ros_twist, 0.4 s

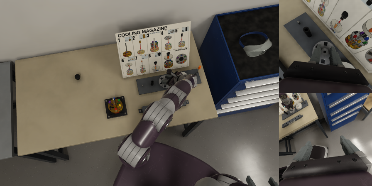R 181 -364 249, 61 30 -73, 33 -94 -10, 94. L 554 208 36, 15 59 -79, 97 -26 -1, 31. Base. Camera -31 126 1396, 31 13 -94, 40 -92 0

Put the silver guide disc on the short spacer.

right_twist: {linear: {x: 0.000, y: 0.000, z: 0.000}, angular: {x: 0.00, y: 0.00, z: 0.00}}
right_gripper: {position: 0.094}
left_twist: {linear: {x: -0.002, y: -0.001, z: -0.003}, angular: {x: 0.00, y: 0.00, z: 0.00}}
left_gripper: {position: 0.014}
cmd_vel: {linear: {x: 0.000, y: 0.000}, angular: {z: 0.000}}
